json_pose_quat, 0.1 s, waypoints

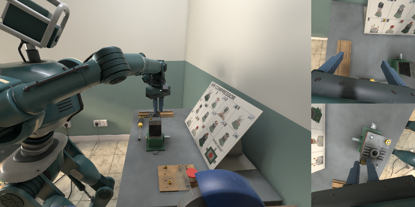R 479 102 175, 0 1 -100, -88 -48 0, 18. L 490 309 212, 49 -9 -87, -18 -98 0, 98. Base. Camera 432 -598 497, 4 92 -38, 100 -5 -1
{"right": {"position": [0.479, 0.102, 0.175], "rotation": [0.002, -0.861, 0.509, 0.003], "gripper": 0.018}, "left": {"position": [0.490, 0.309, 0.212], "rotation": [0.022, 0.962, -0.087, 0.259], "gripper": 0.098}, "base": [0.000, 0.000, 0.000]}

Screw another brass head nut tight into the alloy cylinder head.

{"right": {"position": [0.479, 0.100, 0.185], "rotation": [0.002, -0.861, 0.508, 0.003]}, "left": {"position": [0.490, 0.308, 0.213]}}
